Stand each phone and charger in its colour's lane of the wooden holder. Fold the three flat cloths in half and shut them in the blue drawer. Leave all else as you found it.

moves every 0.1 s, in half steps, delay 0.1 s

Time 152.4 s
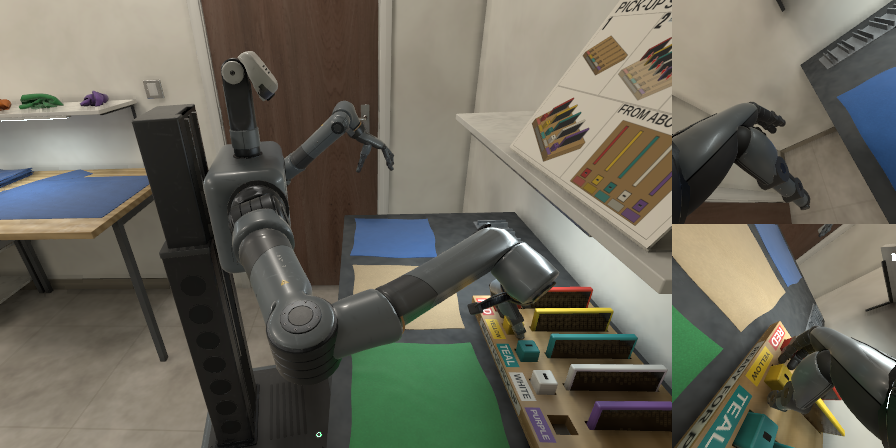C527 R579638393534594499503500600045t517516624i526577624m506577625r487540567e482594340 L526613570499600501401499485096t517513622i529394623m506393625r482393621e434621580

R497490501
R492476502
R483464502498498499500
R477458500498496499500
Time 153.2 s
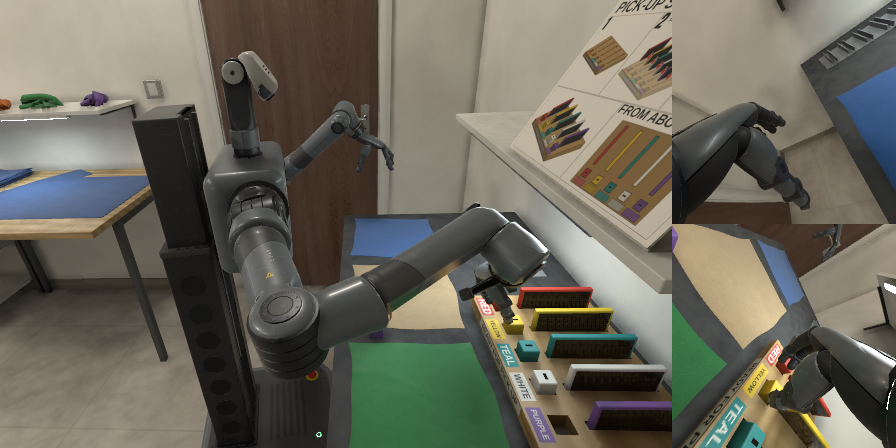C527 R569629393534594504486501599045t517516624i526577624m506577625r487540567e477589338 L526613570499600501401499485096t517513622i529394623m506393625r482393621e434621580

R452496502500466500500e484498495
R452496502499466502500e489494496
R451496501499466502500 Le500502500
R451498501499466502500
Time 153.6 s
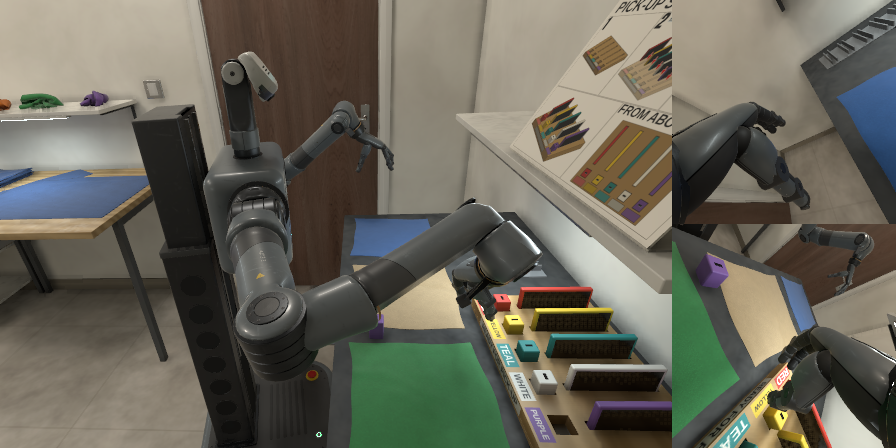C527 R558628394532594512462501593045t517516624i526577624m506577625r487540567e473588337 L526613570499600500401499485096t517513622i529394623m506393625r482393621e434622580

R451498501500466500500t500501500
R451500501500466500500
R451500501499466502500
R449502500499466502500
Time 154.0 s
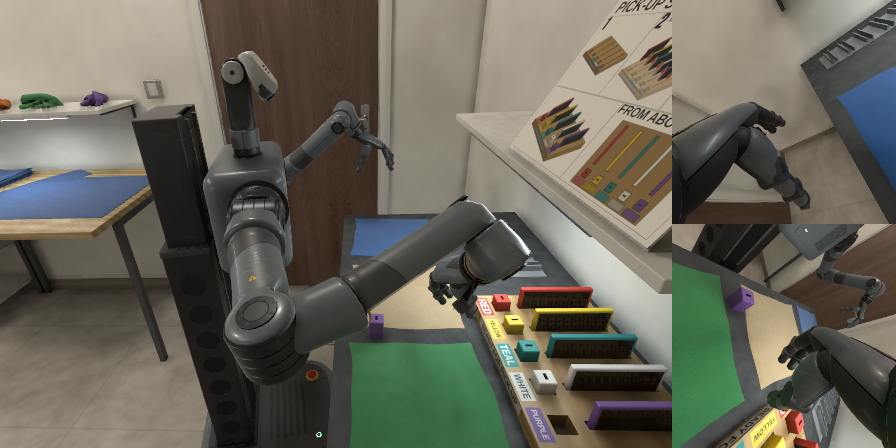C527 R548627395528594520440501580044t517516624i526577624m506577625r487540567e471589336 L526613570499600501401499485096t517513622i529394623m506393625r482393621e434621580

R449504500499466502500
R448504498499466502500
R448504498499466502500
R449504500500468500500e485502498
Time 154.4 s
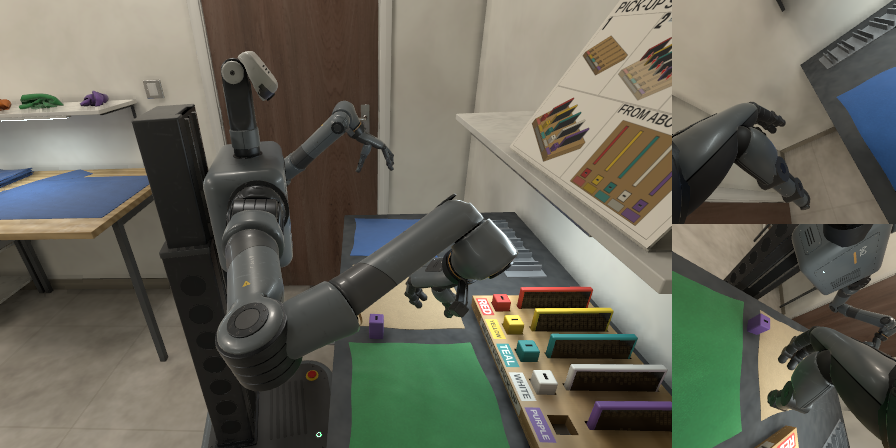C527 R536628395522594526422501562044t517516624i526577624m506577625r487540567e468592336 L526613570499600501401499485096t517513622i529394623m506393625r482393621e434621580

R451504501500468500500
R450504499499466502500
R452504500499468502500
R454504499499470502500
